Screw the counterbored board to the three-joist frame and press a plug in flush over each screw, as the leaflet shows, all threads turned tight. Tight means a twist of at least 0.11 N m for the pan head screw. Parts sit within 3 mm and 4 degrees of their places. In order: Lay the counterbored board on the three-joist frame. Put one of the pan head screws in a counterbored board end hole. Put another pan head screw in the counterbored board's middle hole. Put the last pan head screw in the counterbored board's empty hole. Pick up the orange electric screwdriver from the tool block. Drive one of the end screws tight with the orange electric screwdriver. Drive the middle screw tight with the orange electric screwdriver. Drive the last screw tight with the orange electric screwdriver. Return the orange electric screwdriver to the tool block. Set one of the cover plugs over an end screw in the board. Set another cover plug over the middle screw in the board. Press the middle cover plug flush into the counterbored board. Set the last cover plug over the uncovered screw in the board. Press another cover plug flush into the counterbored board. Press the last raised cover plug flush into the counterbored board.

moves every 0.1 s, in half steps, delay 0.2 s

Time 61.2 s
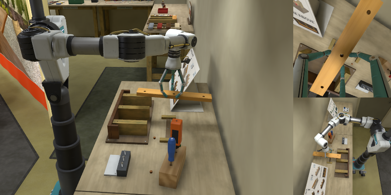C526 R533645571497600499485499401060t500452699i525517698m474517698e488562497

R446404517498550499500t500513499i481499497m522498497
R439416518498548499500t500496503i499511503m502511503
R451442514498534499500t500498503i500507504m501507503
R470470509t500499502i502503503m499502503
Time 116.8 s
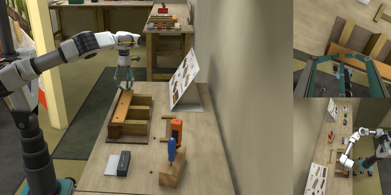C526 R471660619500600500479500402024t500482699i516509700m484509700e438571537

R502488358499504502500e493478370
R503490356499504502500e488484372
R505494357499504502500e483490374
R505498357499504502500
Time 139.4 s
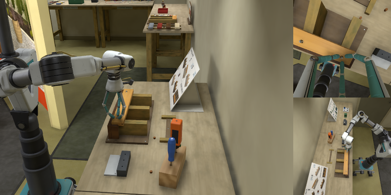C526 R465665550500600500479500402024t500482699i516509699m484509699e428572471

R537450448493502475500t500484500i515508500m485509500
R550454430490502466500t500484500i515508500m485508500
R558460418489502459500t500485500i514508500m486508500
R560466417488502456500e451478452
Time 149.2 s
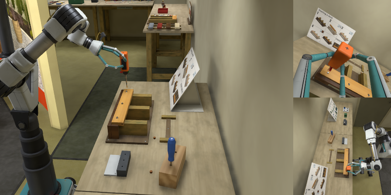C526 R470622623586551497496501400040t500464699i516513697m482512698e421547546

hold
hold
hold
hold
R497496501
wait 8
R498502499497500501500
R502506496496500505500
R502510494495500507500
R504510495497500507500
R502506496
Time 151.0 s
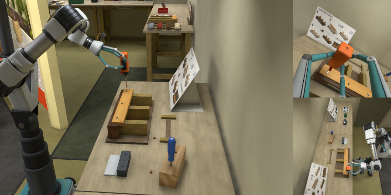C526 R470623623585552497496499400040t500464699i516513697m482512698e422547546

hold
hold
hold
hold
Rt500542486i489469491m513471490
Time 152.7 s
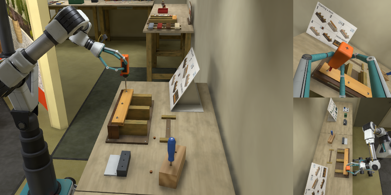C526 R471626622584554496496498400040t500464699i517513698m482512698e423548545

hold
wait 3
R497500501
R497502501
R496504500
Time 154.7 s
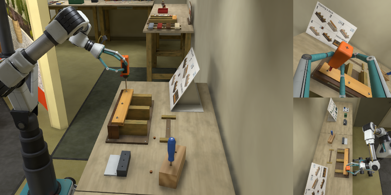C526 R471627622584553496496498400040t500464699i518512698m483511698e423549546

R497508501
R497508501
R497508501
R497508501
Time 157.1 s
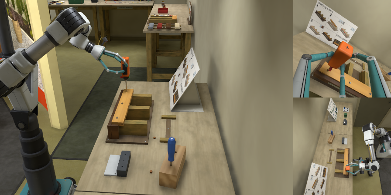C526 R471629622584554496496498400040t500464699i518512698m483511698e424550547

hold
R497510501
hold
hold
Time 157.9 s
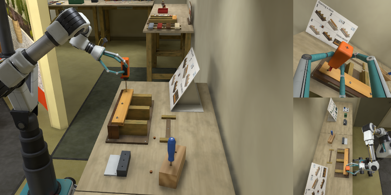C526 R471630622584554496496498400040t500464699i518512698m483511698e424551547

hold
hold
hold
Rt501543486i483470489m508472492
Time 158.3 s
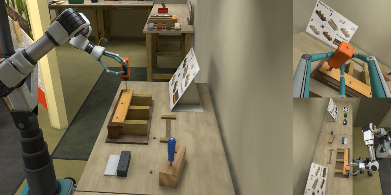C526 R471630622584554496497498400040t500464698i518512698m483512698e424551547

hold
Rt500541489i465479483m532478483
Rt500540489i464479481m531477482
Rm528474483
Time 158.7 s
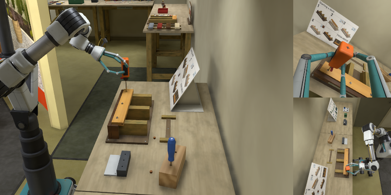C526 R471631622584554497498498400040t500465697i520512699m485514699e424551546

Ri473475484m526472483
Rt500537490i474474484m526471482
hold
hold
Ri474474485m525470483
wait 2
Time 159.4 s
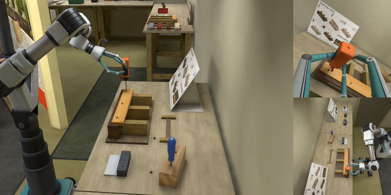C526 R471631622584554498498499400036t500467697i514515697m488516698e425551546

R497498497i475474485m524470483
R497492497497504501500
R499492497497498501500
R500492496497492501500i477474486m524469483
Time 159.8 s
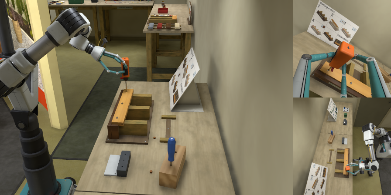C526 R471631622584554498498499400036t500467697i514515697m487515698e425551546

R501492492498480499500
R502492490498472499500
R501492492498470499500t500539489i480474487
R499492493498476499500i475479486m531479483
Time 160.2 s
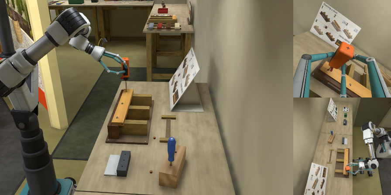C526 R471630622584554504506498400036t500466698i512514697m485514698e425550543

R497492497
R496488498
R497472501i480474487m525476485
R497456503
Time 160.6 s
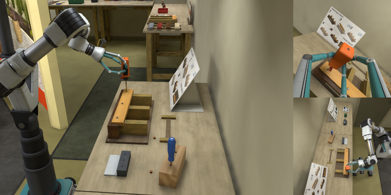C526 R472630621583554515519498402034t500467698i508516695m488515696e427549534

R497456503500506500500
R497466503500514500500i480473487m523475486
R497480507500526500500
R496486509500534500500
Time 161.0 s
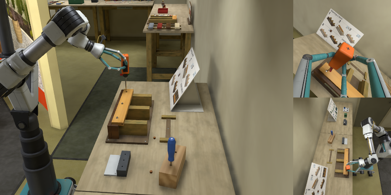C526 R472624621583554513517498402034t500467698i509516695m489515696e425547532

R495486507500532500500i481472487m523474487
R496482500500524500500
R495470481
R493460458
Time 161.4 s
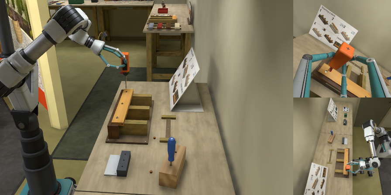C526 R472622621584554499501498400033t500467698i509516695m489515696e423546540

R491456423t500539488i482471487m522474487e492466425
R487462395501498498500e492464397
R485476375e494470378
R483492368m521474487e494480372
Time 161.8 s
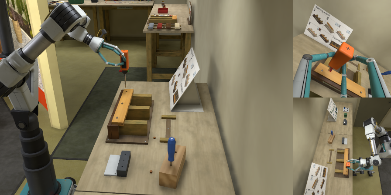C526 R471616613584554496497498400033t500467698i509516695m489515696e422543537

R486510377500498500500e498494384
R487524395e500502405
R489534426t500539487i483470488m520474488e504508437
R492538458
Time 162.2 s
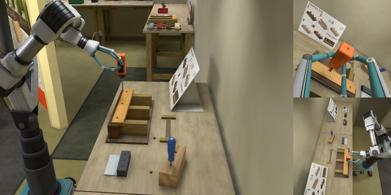C526 R469616593584554498499498400033t500467698i509516695m489515696e421539517

R494528482
hold
Ri484470488m519474489
hold
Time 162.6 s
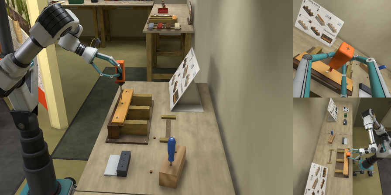C526 R468621585584554498499498400033t500467698i509515696m489514696e421541509

hold
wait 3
R496498505t500540487i485469488m518474489
hold
hold
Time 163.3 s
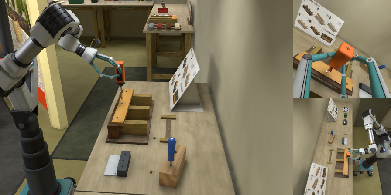C526 R468622585584554498499498400034t500467698i509515696m489514696e422541509

R497496503
Ri486469489m517474490
hold
hold
hold
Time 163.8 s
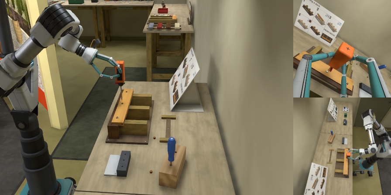C526 R468622585584554498499498400034t500467698i509515696m488514696e422541510

hold
Ri487468489m516474490
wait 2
R497502503
R495508502
R495512502
R495512502t500541486i488467489m515474490
R497510503
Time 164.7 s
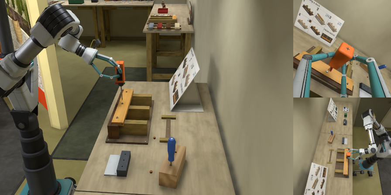C526 R468622585584554498499498400034t500466698i509515696m488514697e422541510

R497508503
R497506503
R497504503m514475491
R497502503
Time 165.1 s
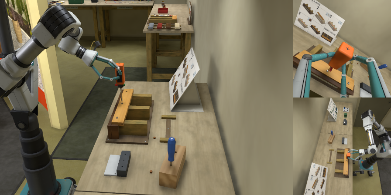C526 R467625585584554498499498400034t500466698i509515696m488514697e423542511

R497502501
Ri489467489
hold
hold
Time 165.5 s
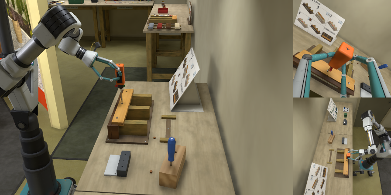C526 R467626585584554498499498400034t500466698i509515696m488514697e423543512

Rm513475492
R497496503
Ri490466490
hold
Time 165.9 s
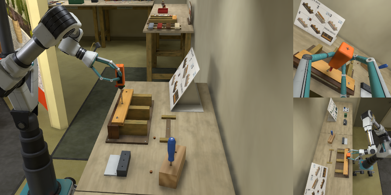C526 R467626585584554498499498400034t500466698i510515696m488514697e423543512

hold
R497500503
R497502503i489467489m512474492
R497504503
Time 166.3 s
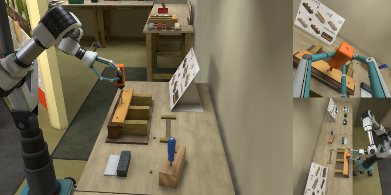C526 R467626585584554498499498400034t500466698i510514696m488514697e423543512

R497504501
R497504501
R497504501m510474492
R497506501
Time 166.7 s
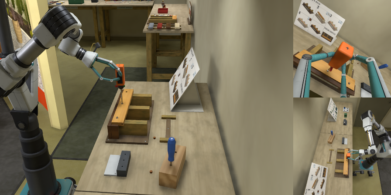C526 R467626585584554498499498400034t500465698i511514696m489513697e424543512

hold
hold
R497506501
R499508502
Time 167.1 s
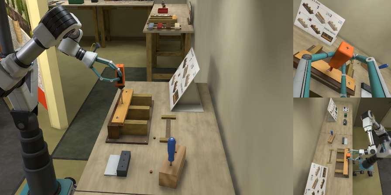C526 R467627585585553498499499400034t500465698i511514696m489513697e424543512

Rt500542485m508474492
hold
R497508501
hold
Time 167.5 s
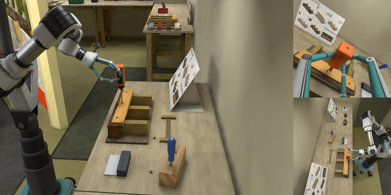C526 R467627585585553498499499400034t500465698i512513696m489513697e424543512

R497508503
Ri487469489m507473493
R499508502
R497508501
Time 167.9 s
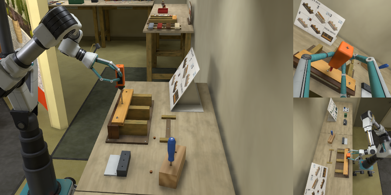C526 R467627585585553498499499400034t500465698i512513696m489513697e424543512

R497508501
R497508501
hold
R499508502
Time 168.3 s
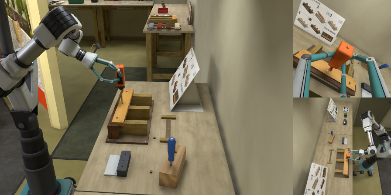C526 R467628585585553498498499400034t500465698i512513696m489513697e424544512

R497508501m506473493
R497508501
R497510501
hold
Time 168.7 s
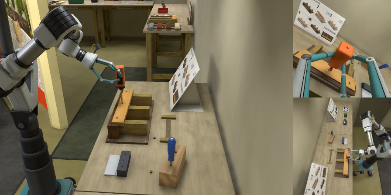C526 R467628585585553498498499400034t500465698i512513696m489513697e424544512

hold
hold
R497510503
hold
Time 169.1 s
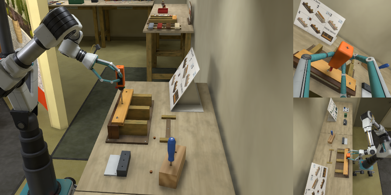C526 R467628585585553498498499400034t500465698i512513696m489513697e425544513

Ri486470489m505474493
R499508502
R499510502
hold
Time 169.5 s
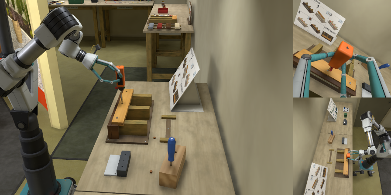C526 R467629585585553498498499400034t500465698i512513696m489513697e425544513

hold
R497510501
hold
hold
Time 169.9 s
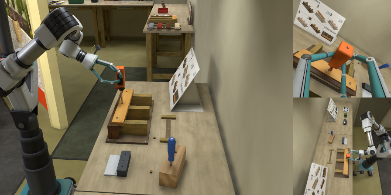C526 R468629585585553498498499400034t500465698i512513696m489513697e425545513

hold
R497510503t501543486i485470489m504473494
hold
hold
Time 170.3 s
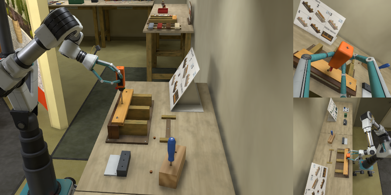C526 R468630585585553498498499400034t500465698i512513696m489513697e425545513

R497510501
hold
R497510501
hold
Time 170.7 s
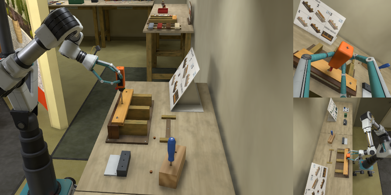C526 R467630585585553498498499400034t500465698i512513696m489513697e425545513

hold
hold
hold
hold
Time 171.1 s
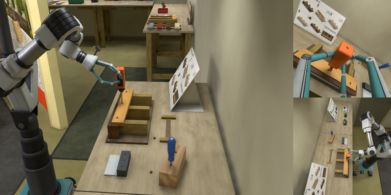C526 R467631585585553498499499400034t500465698i512513696m489513697e425545513

R497506501499500502500t501543486i484470488m504473493
hold
Rt501542486i482470487
hold
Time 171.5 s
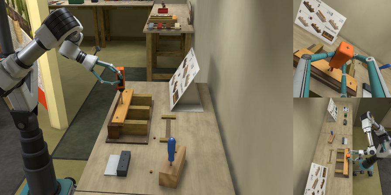C526 R467631585585553499500499400034t500465697i513513697m490514698e425545513

Rt501542487i480469486m502471493
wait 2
R499498502
R499494502
R500492500499498502500t501542487i480470485m502470492
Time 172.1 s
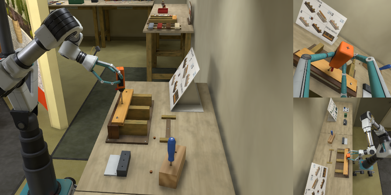C526 R467631585585553500501499400034t500466697i514513698m490514698e425545512

R501492498500490500500
R502494496500480500500
R500494494500472500500e488502428
R500494494500472500500
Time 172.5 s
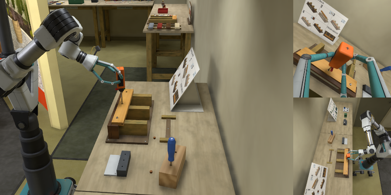C526 R468630585584554504505498400034t500466697i512513697m489514698e425545510

R500492496501476498500
R497490501t501543486i485470488m505473492
R496486505
R496470505
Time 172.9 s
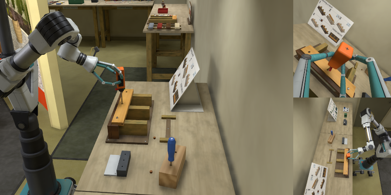C526 R468630584583554516520498402034t500465698i509513695m486512698e423545499

R498456506502500501500
R498456504502506501500t501543486i487469489m507474493
R498468506502514501500
R497480507500528500500t501543486i491469490m511476493e498478553
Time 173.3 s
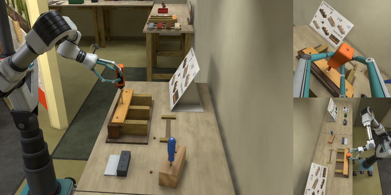C526 R468625585583554517522498402034t500464698i506514695m483511697e421544496

R496484509500538500500
R495484507500536500500
R496480500500530500500t501543486i492469490m512476492
R495470481499524502500
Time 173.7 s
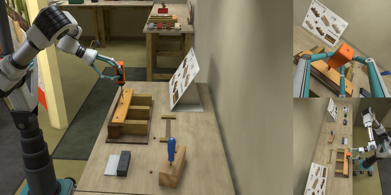C526 R468622585584554505506499400034t500464698i506514695m483511698e421541503

R492458456500526504500
R488456428500532504500
R486462408500540504500m513476491
R486478397501546503500e480486470
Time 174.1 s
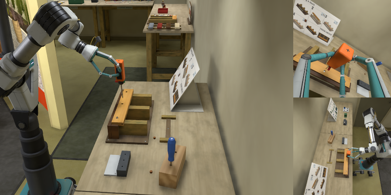C526 R468617580583556492491498400034t500464698i506514695m483511698e419539507

R485492394499548502500
R485510399498546499500i493468491m514477492
R487524410497540497500
R491536433497532497500e501498509
